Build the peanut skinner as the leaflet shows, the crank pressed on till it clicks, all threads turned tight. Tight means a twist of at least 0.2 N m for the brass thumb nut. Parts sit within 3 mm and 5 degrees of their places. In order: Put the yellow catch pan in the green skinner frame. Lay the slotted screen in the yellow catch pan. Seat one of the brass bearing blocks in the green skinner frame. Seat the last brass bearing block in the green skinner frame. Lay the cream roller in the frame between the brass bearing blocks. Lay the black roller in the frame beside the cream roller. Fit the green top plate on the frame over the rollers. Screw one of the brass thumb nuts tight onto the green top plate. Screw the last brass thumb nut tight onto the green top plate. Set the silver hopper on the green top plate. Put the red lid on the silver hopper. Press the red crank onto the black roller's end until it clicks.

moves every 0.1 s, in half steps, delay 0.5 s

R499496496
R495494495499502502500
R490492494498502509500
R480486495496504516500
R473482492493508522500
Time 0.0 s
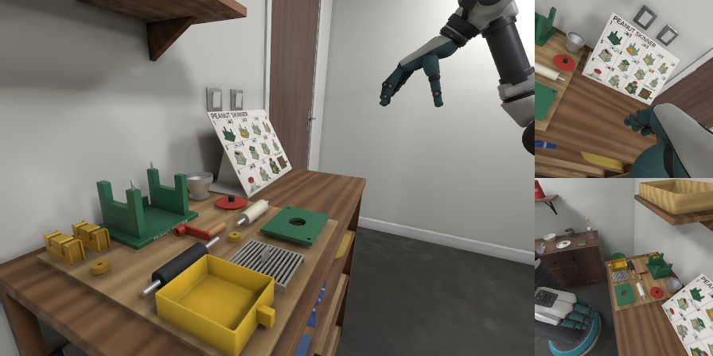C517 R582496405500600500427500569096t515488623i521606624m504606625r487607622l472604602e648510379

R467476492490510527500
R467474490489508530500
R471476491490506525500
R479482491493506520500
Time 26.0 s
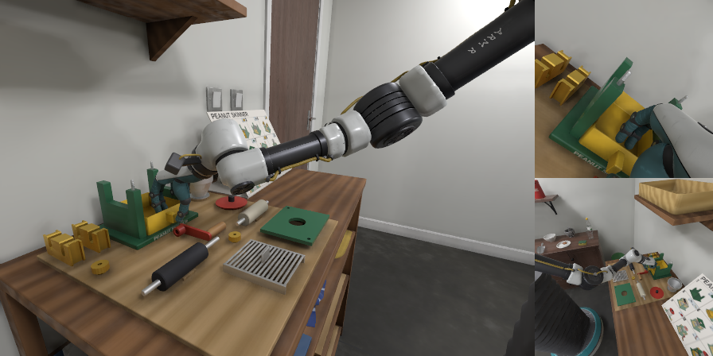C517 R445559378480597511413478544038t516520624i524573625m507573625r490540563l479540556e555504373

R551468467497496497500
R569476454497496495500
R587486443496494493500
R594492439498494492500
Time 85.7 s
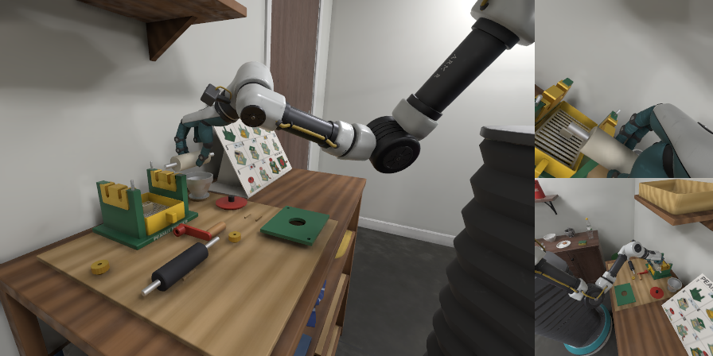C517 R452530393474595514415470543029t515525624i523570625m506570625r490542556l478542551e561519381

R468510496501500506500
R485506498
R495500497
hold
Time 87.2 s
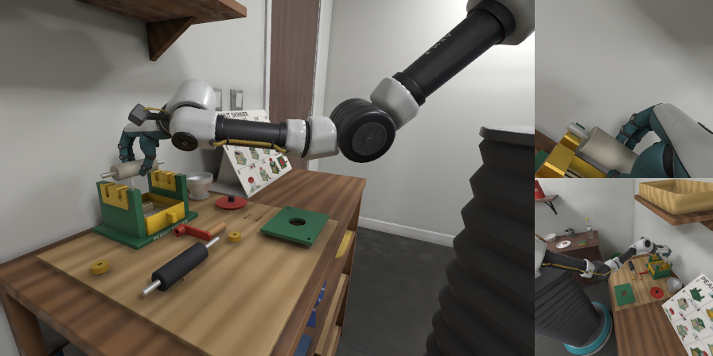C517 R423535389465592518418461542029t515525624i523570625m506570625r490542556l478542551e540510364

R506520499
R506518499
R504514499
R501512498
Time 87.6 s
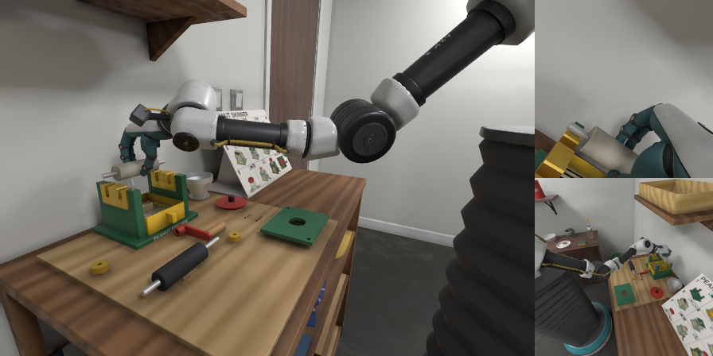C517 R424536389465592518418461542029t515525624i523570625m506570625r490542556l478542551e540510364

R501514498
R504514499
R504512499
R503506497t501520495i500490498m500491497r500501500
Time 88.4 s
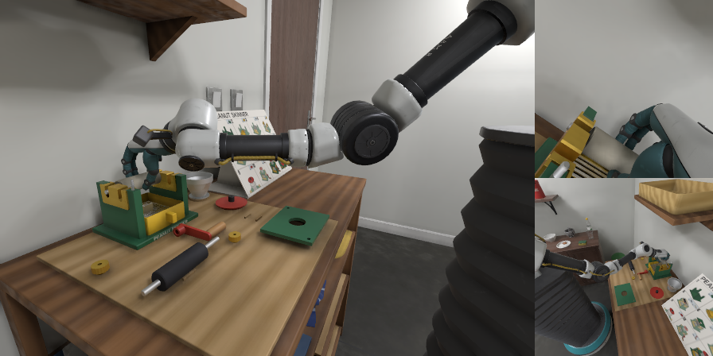C517 R424544389465592518418461542029t515525624i523570625m506570625r490542556l478542551e541511364

hold
hold
hold
R501494498
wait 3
R503496497t501515496i499492498m500493498
Rt500505499i500497499m500498499
R503494497t500499500i500501500m500501500
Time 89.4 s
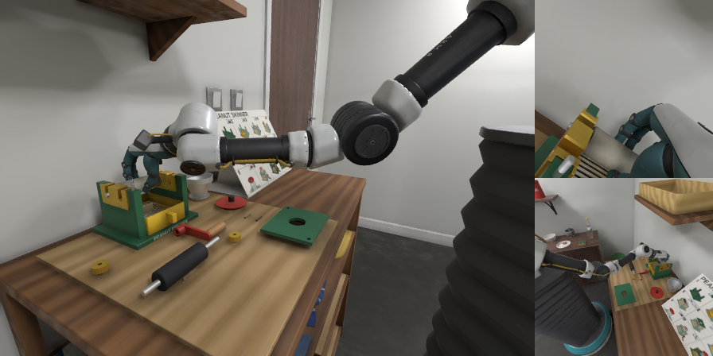C517 R424546389465592518418461542029t515525625i524570626m506570625r490543556l478542551e541511363

Rt500497500i500503500m500503500
R504494499t500495500i500505500m500505500
Rt500489500i500510500m500510500r500498504l500498504
Rt500491500i499507500m500506500r500499503l500499503
Rt500495500r500498507l501498506
Rr500500504
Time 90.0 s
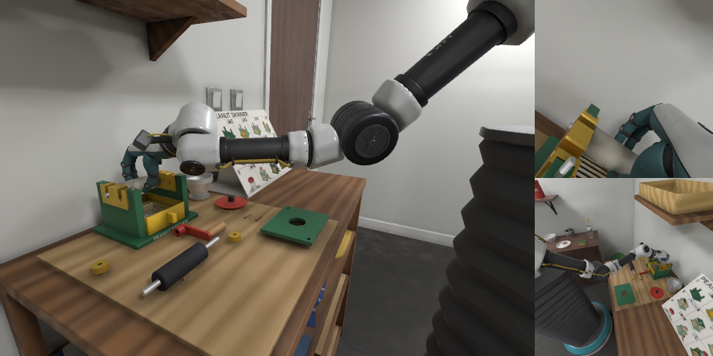C517 R424546389465592518418461542033t515523625i525571626m506571625r490543556l478542551e541510363

Rr500500504l500500503
Rr500500502l500500502
R503492497r500500502l500500502
R505488497
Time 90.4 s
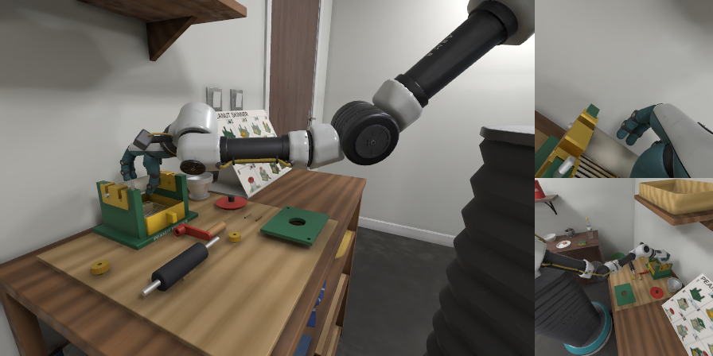C517 R424545389465592518418461542051t515514625i524580626m506579625r490542559l478541554e541511363

R507482496r500499501
R511474493r500499501
R521468484497502497500l501499501
R534468473496502493500
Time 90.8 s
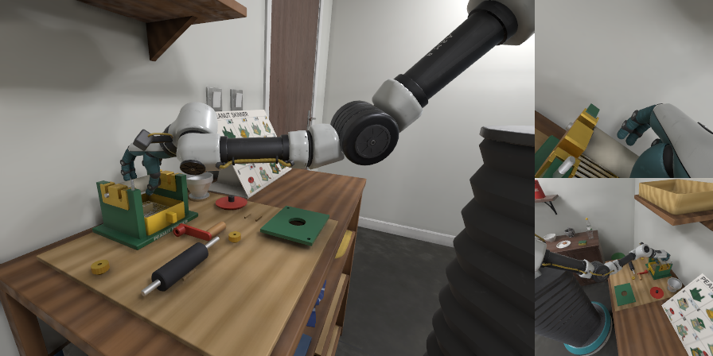C517 R424545389465592518418461542051t515514625i524580626m506579625r490541564l478540558e541511363

R551476458492500485500
R565486445491498482500
R574498432488498476500
R578510425487500474500
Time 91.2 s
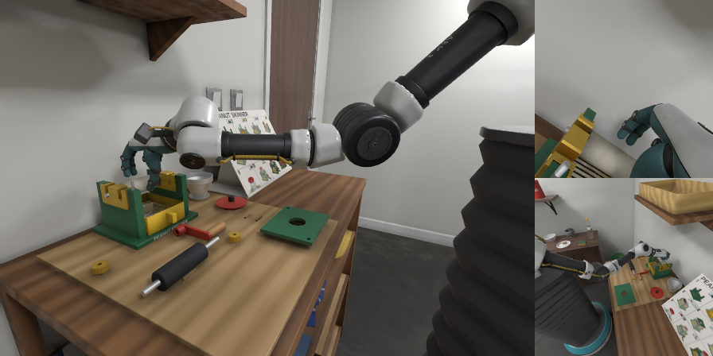C517 R425542388465592518418461542051t515514625i524580626m506579625r490540565l478540559e542511364

R577518421487500472500
R577524419487500472500
R570528417487500472500
R559532415487500472500
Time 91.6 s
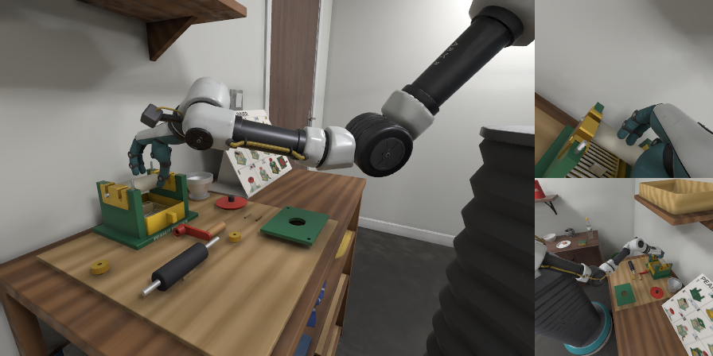C517 R436539379475596513415472544051t515514625i524580626m506579625r490540566l479539560e547516362

R544532419488500476500
R530530429489500480500
R517522446492500485500
R507512463495498489500
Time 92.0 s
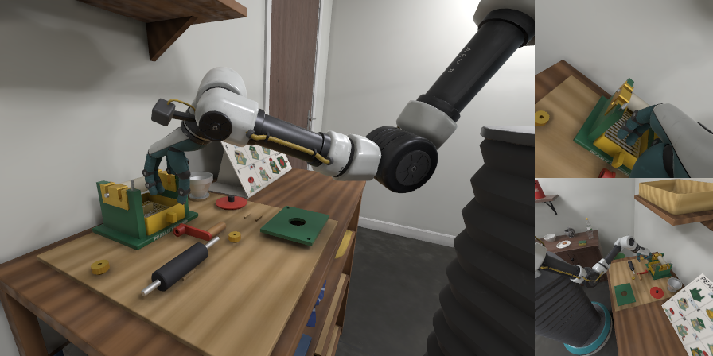C517 R452543363493600504411492545051t515514625i524580626m506579625r490540566l479539560e553520355

R501504481
hold
hold
hold
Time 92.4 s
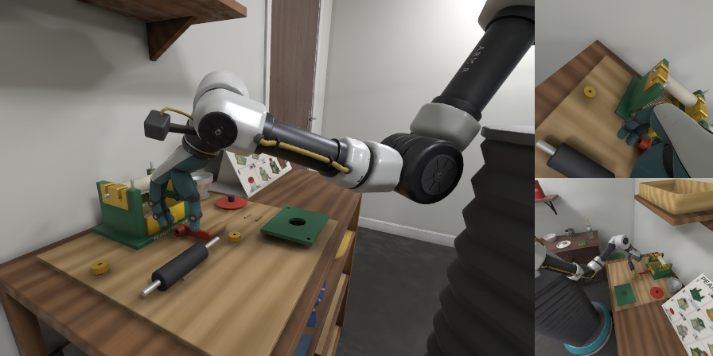C517 R460550348508600496411509545051t515514625i524580626m506579625r490540566l479539560e556521344

hold
hold
R502498500
hold
R502498500
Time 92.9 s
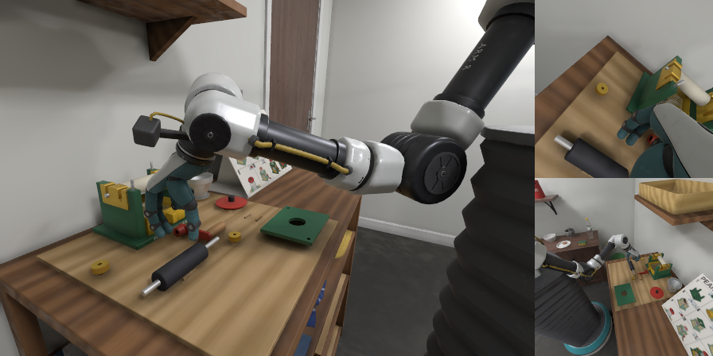C517 R461551344512599494411513544051t515514625i524580626m506579625r490540566l479539560e554520341

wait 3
R504510499500502500500
R506524499
R509540496
R509546496
R509544496
R505534497
R505522497
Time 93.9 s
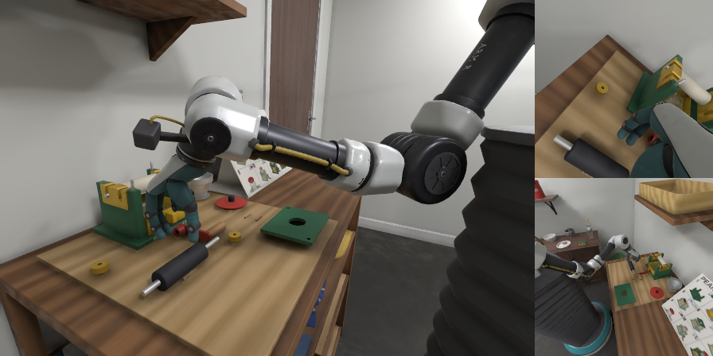C517 R461553345512599494412513545051t515514625i524580626m506579625r490540566l479539560e555520341

R504512499
hold
hold
R501496498
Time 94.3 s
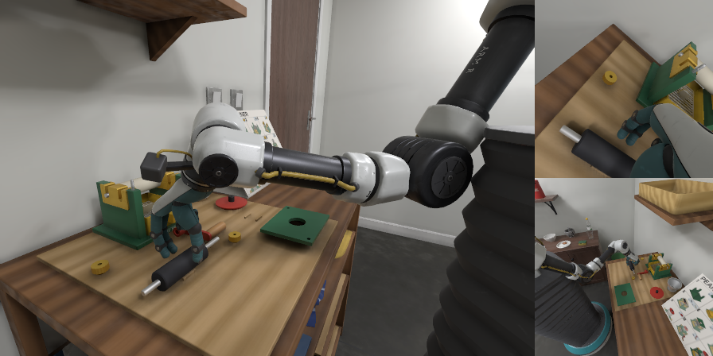C517 R462562344512599494412513545051t515514625i524580626m506579625r490540566l479539560e557522341

hold
hold
hold
Rt500505500i500495500m500495500
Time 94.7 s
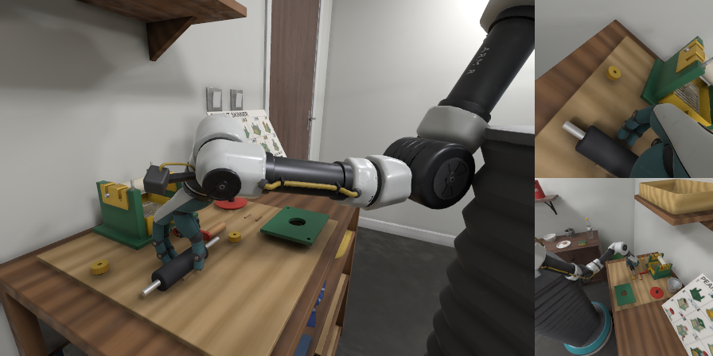C517 R462565344512599494412513545051t515514625i524580626m506579625r490540566l479539560e558522341

hold
Rt500505500i500495500m500495500
Rt500505500i500495500m500495500
Rt500505500i500495500m500495500
Rt500505500i500494500m500495500
Rt500506499i500494500m500495500
Rt500501499i500494500m499500500
Rt500508498i500497499m500497499l500500499
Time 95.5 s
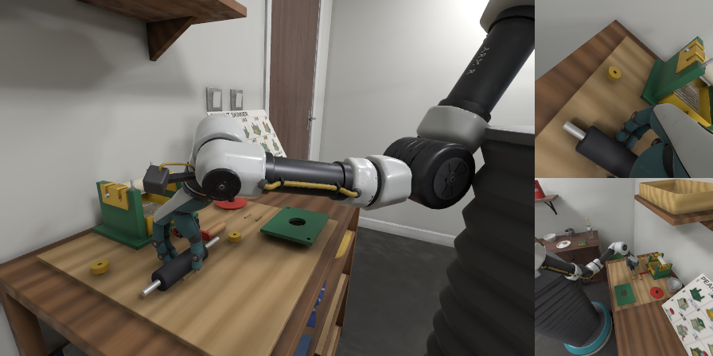C517 R462565344512599494412513545042t515518625i524575626m506574625r490540566l479539560e558522341

Rt501516497i499494498m500494498r500500497l500500498
R504496499t502523494i499491497m500490496l501500497
R504488499t502521494i499490497r500500497
R502480500t502521494i499489497m499489496r500500497l501500497
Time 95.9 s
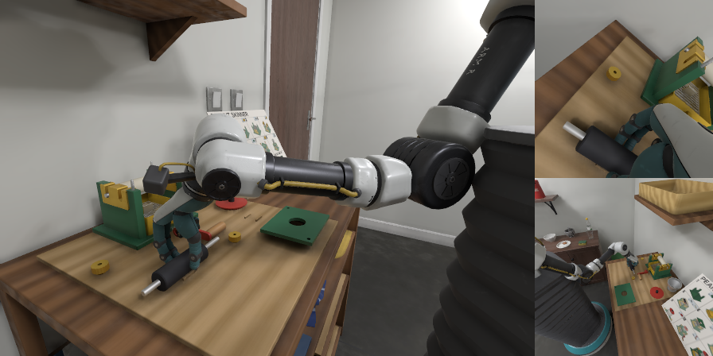C517 R462565344512599494412513545032t515522625i524569626m506570625r490540566l479539560e558522341

R501466498
R501452498r500500497l500500498
R502436500r499500497l500500498
R500426500501500504500
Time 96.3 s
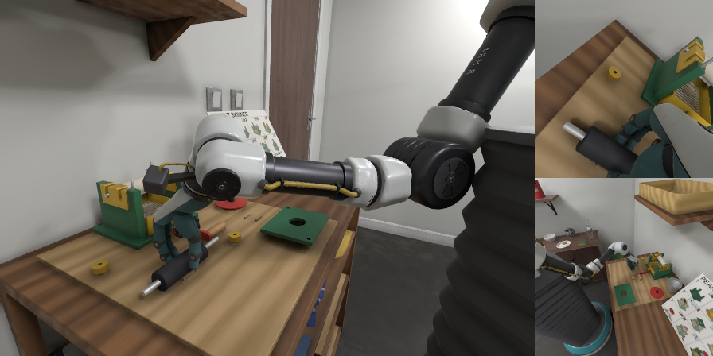C517 R462565344512599494412513545030t515524624i524569626m506569625r490540564l479539558e558522341

R499418504504500507500r500501498l500501498
R496414509505500513500
R492414516509500518500
R485416524512500524500r499501499l500501499
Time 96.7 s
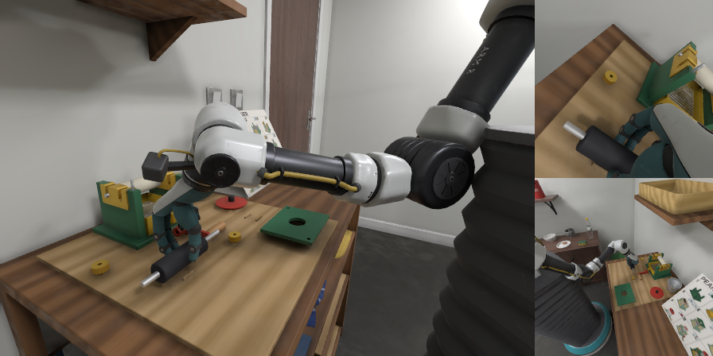C517 R462560344512599494412513545029t515525624i524569625m506569625r491540561l480539555e558522341

R480422536515500527500
R474428546516500529500
R468440555516500529500i498489497r500501499l500501499
R462452561516500531500
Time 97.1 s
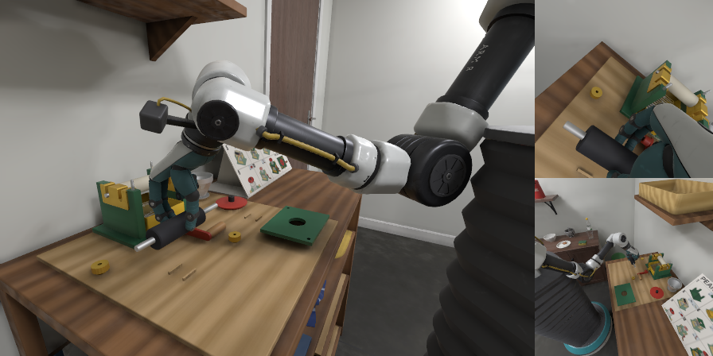C517 R462545345507600496411508546029t515525624i524569625m506569625r490540558l479540553e556521340

R459468566516500533500
R457482568516500531500
R458496570516500531500
R458512570516500531500
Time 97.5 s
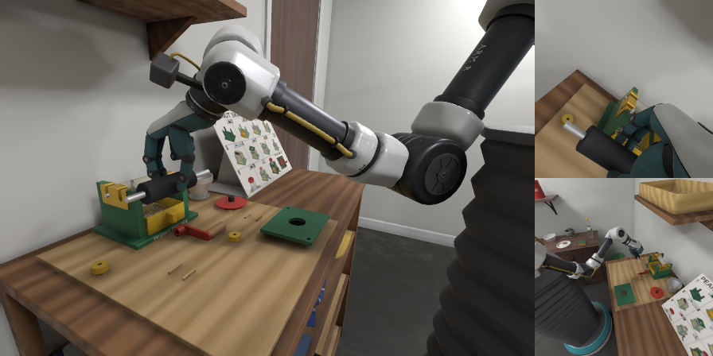C517 R457530352489599505412488545029t515525624i524569625m506569625r490541557l478541552e555521343

R462528563516500531500
R466538556514502532500
R474542544513500528500
R481540532510500522500
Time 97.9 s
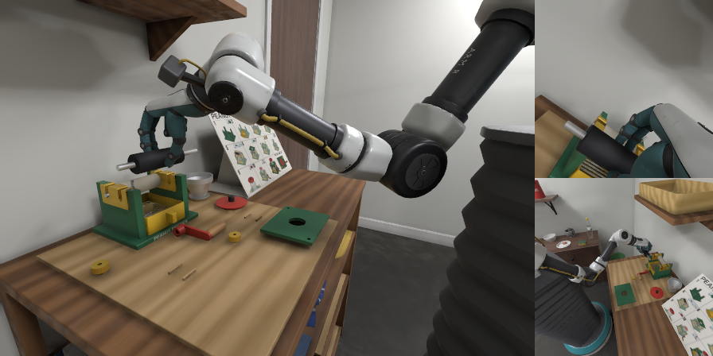C517 R448523364471594515416467543029t515524624i523569625m506569625r490542556l478542551e555521353

R490530519508500515500
R496520509504500509500
R500508502t501521494m500490497r500501499
hold
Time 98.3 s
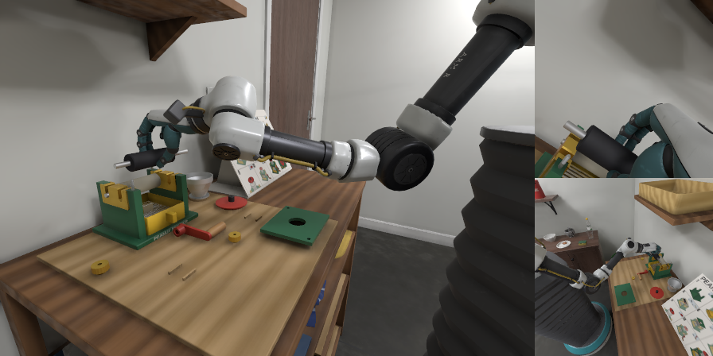C517 R438528380450582526427443538029t515524624i523569625m506569625r490542556l478542551e558522363

R502494500500500502500
hold
hold
hold
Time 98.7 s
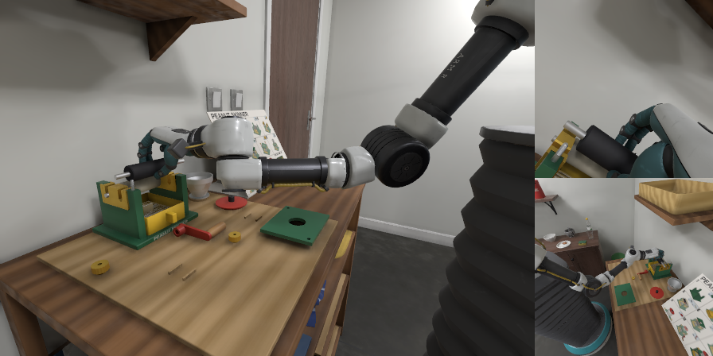C517 R434535385441575531434433534029t515524624i523569625m506569625r490542556l478542551e559522367

hold
R503494497
hold
R503494497
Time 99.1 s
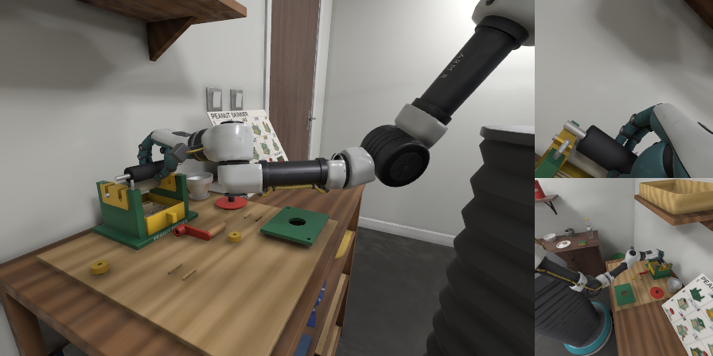C517 R434536385440574531434433534029t515524624i523569625m506569625r490543556l478542551e559522368

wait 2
R503500497
R503508497
R503516497502498500500t500520494
R503520497
R503518497
R504516499
R503514497
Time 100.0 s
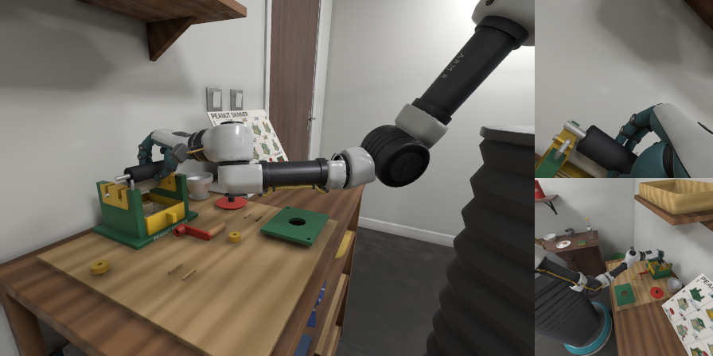C517 R434536385440574531434433534029t515524624i523569625m506569625r490543556l478542551e559522368

R503514497
R503514497
R502512500
R502508500
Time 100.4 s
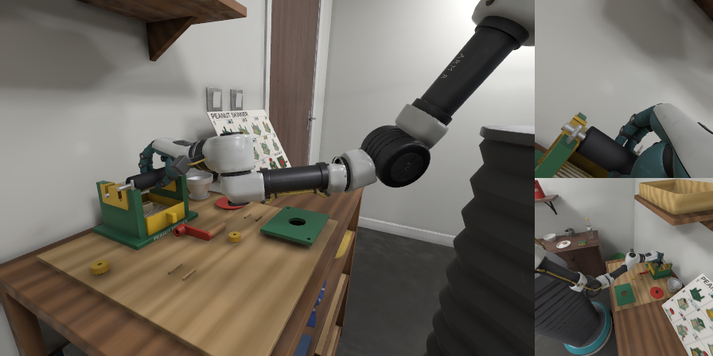C517 R434541385440574531434433533029t514524624i523568625m506568625r490543556l478542551e559522368

R504502499
hold
hold
hold
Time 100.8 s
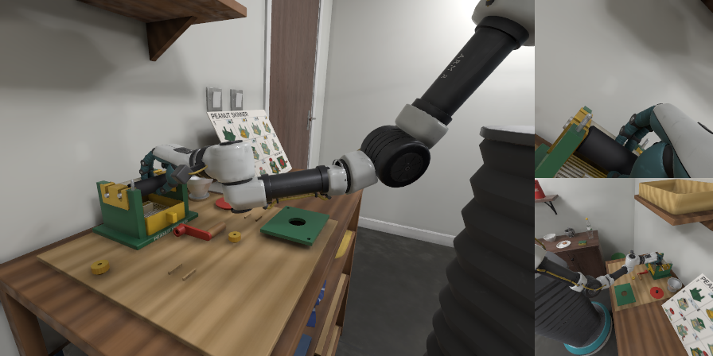C517 R434544385440574531434433533029t515524624i523568625m506568625r490543556l478542551e559522368

Rt500511498i500495499m500495498
Rt500499500i500499500m500499500
Rt500498500i500502500m500502500
Rt500496500i500504500m500504500
Rt500491500i500511500m500511500r500499502l500499501
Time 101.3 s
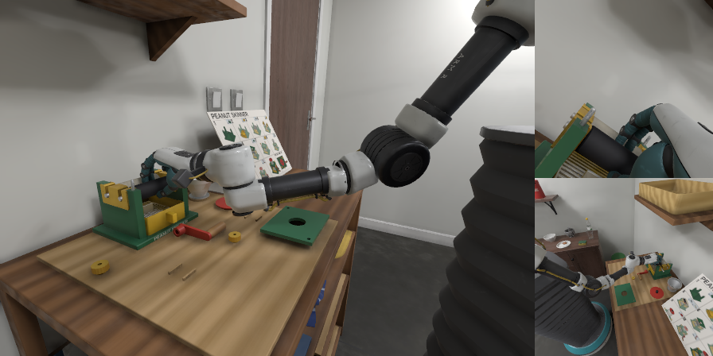C517 R434546385440574531434433533031t515523625i523569625m506569625r490543556l478542551e559522368

Rt500490500i500511500m500512500r500498506l501497503
Rt500493500m500508500r500499504l501498505
Rr500499503
Rr500499505l500500502
Rl500500502
Rt500501500r500500504
R503494497l500500502
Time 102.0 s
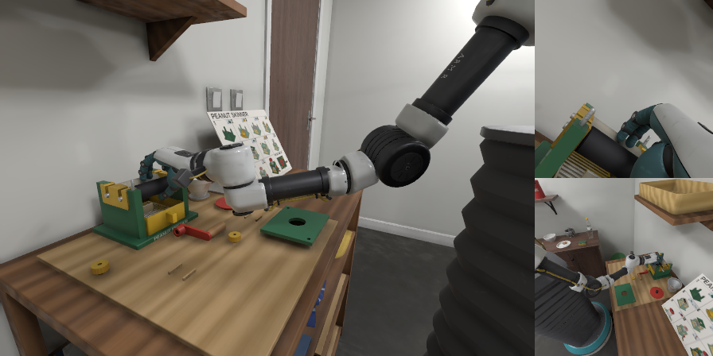C517 R434546385440574531434433533049t515515625i523578625m506578625r490541558l478540552e559522368

R507488496
R511480493r500500501l500500502
R521474493500500498500
R533472492499500494500
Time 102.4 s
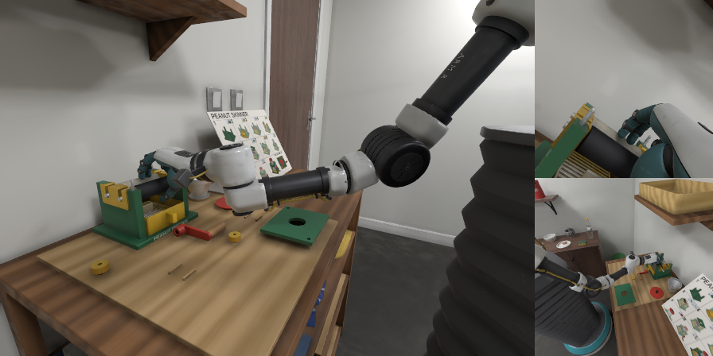C517 R434546385440574531434433533055t515512625i523581625m506581625r490540564l478539556e559522368

R552476493496500491500
R570484493493500487500
R587494495492500484500
R598504494491500480500
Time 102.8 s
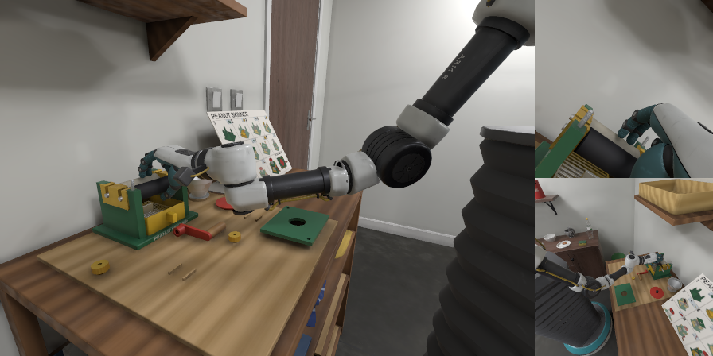C517 R435545385440574531434433533054t515512625i523581625m506581625r490540566l478539558e560522368

R606510496490500478500l501500500
R606512496488500476500
R606512496488500476500
R606512496488502476500
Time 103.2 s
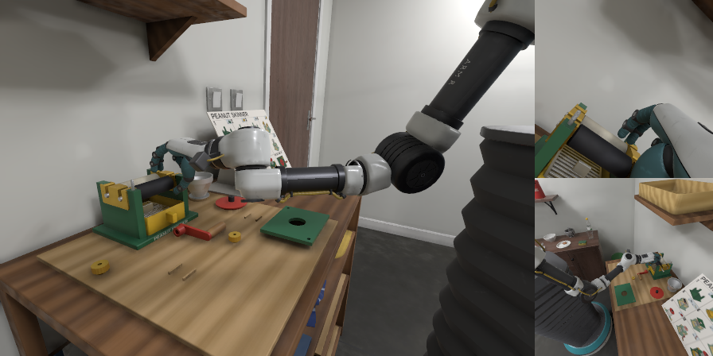C517 R445540383444578528430438535054t515512625i523581625m506581625r490540566l478539559e568526369

R609512498490502476500
R606512496490502476500
R604512497488500476500
R604512497488500476500
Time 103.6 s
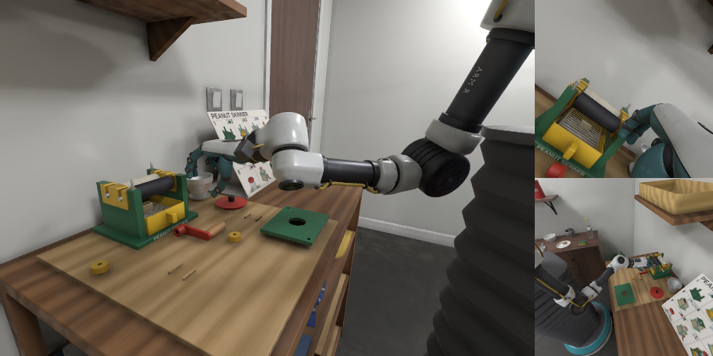C517 R463542383455586523423449538054t515512625i523581625m506581625r490540566l479539559e584528374

R604514497488502476500
R602514497490502476500
R596514497490502478500
R584510498491500480500
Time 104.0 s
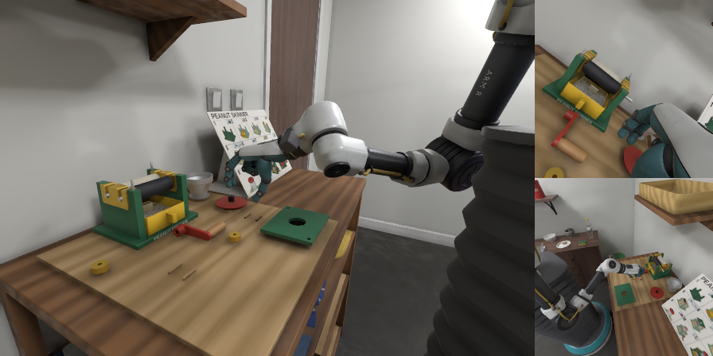C517 R488546382471595514415468542054t515512625i523581625m506581625r490540566l479539559e599527380

R565508496492500484500
R545506497495500489500
R524504496496500493500
R509500496
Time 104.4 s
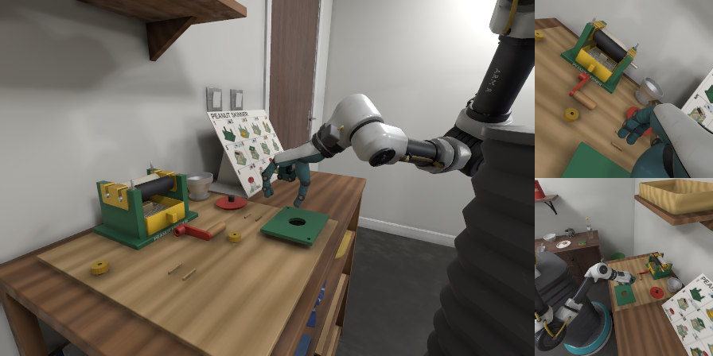C517 R510549381487599506412486545054t515512625i523581625m506581625r490540566l479539559e614521390

hold
hold
hold
hold
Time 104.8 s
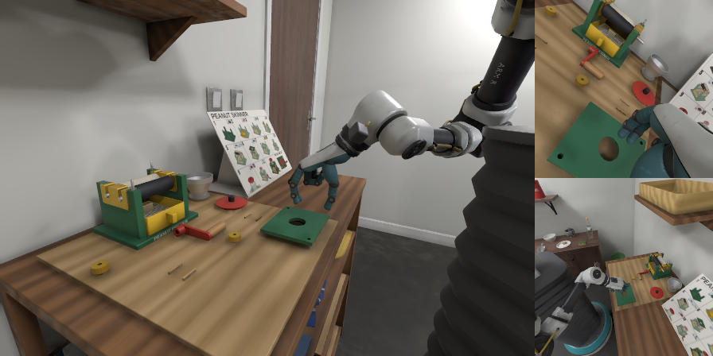C517 R525552381498600501411498545054t515512625i523581625m506581625r490540566l479539559e622512399

hold
R495500497
R493502496
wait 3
R500510498
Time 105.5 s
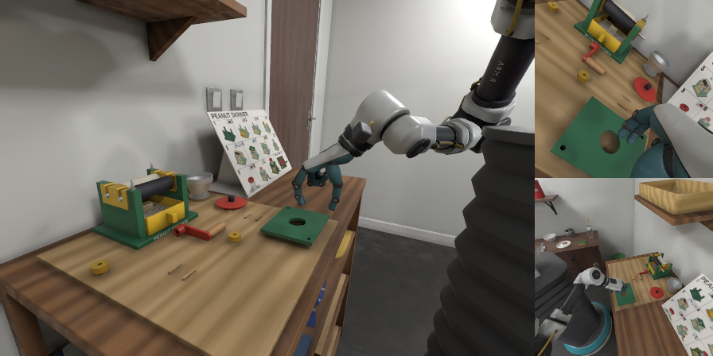C517 R526552380499600500411500545054t515512625i523581625m506581625r490540566l479539559e623510401

R500526498
R499542496
R497548497
R497544497
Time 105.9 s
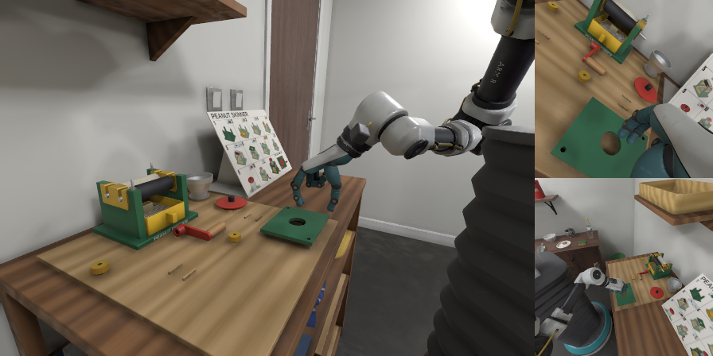C517 R526552380500600500411500545054t515512625i523581625m506581625r490540566l479539559e622511400

R498536499
R500524498
R500512498
R499504496
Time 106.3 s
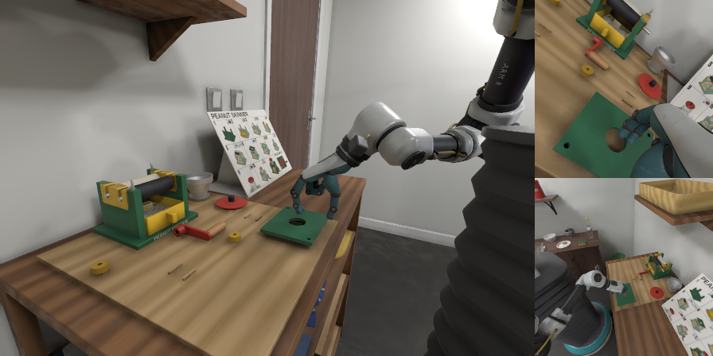C517 R526559380500600500411500545054t515512625i523581625m506581625r490540566l479539559e624514396

hold
hold
hold
Rt500505500i501495500m500495500
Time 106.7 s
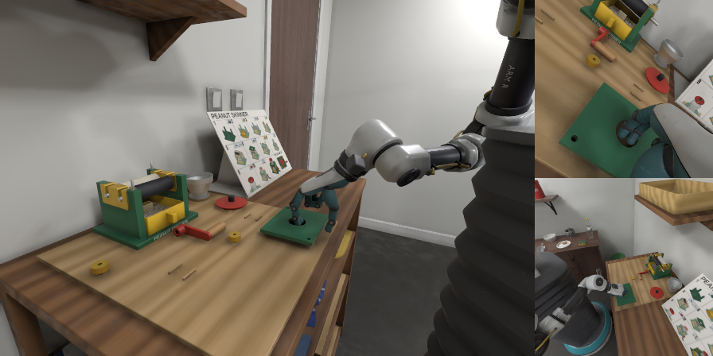C517 R526566380500600500411500545054t515512625i523581625m506581625r490540566l479539559e626516391

hold
Ri500495500m500495500
Rt500504500i500495500m500495500
Rt500504500i500495500m500495500
Rt500504500i500495500m500495500
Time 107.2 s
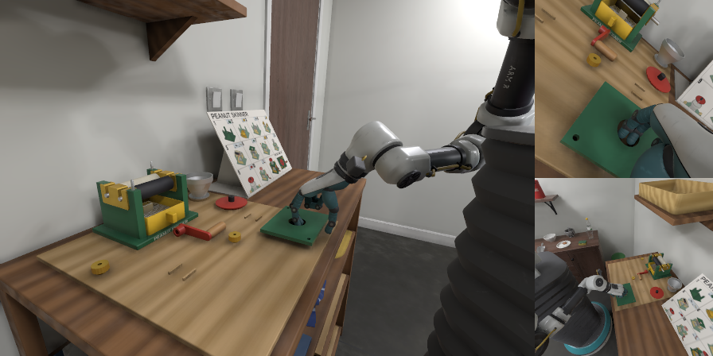C517 R526566380500600500411500545054t515513625i523581625m506581625r490540566l479539559e626517390

Rt500504500i500495500m500495500
Rt500501500i500499500m500499500
Rt501510498i499496499m500496498r500500498l500500499
Rt502519495i499492498m500493497r500500497l500500497
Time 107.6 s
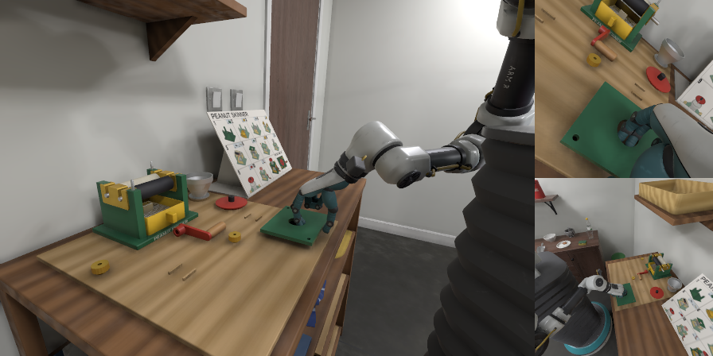C517 R526566380499600500411500545041t515518625i524574625m506574625r490540566l479539559e626516390

Rt502524493i499489497m500490496
Rt502522494r500500497l501500497
R498494499t501523494i499488497m500488496r500500497
R498488499l501501498
R495480497r500500497l500500498
R491470496502500501500
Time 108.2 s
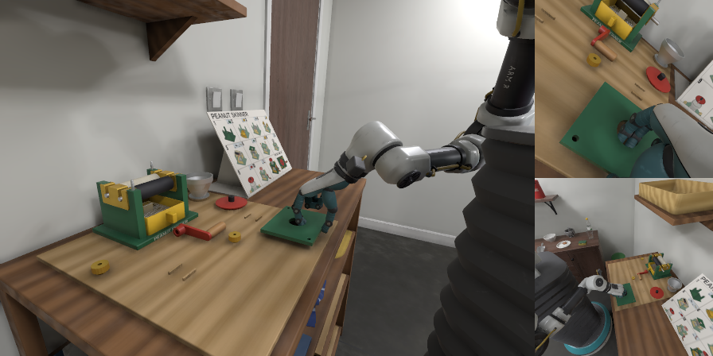C517 R526566380500600500411500545035t515521624i524571625m506571625r490540565l479539558e626516390

R479456497t503523494r500500497l500500498
R468442498
R454434497
R440432499r499501499l500501499
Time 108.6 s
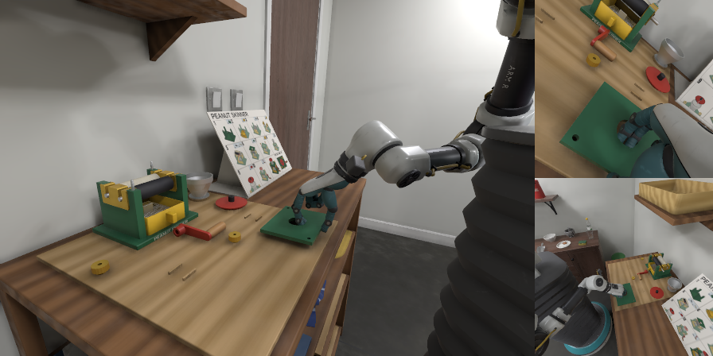C517 R526566381500600500411500545034t515522624i524571625m506571625r491540561l479539555e626516391

R427432498500500502500
R419434498
R415438497503500503500r500501499l500501499
R411446498
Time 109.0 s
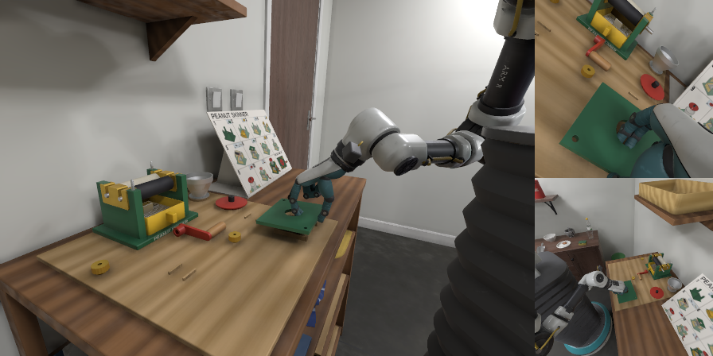C517 R522558381499600500411499545034t515522624i524571625m507571625r491540558l479540553e621516394

R409452498
R407458498r500501499
R405462499501500504500
R403468499
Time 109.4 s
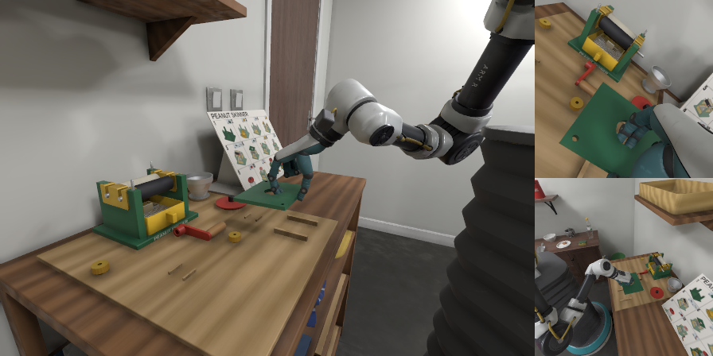C517 R509546381499600500411499545034t515522624i524571625m507571625r490541557l479541552e604517398

R403474499
R401478498503500503500
R401484498
R399488498501500504500
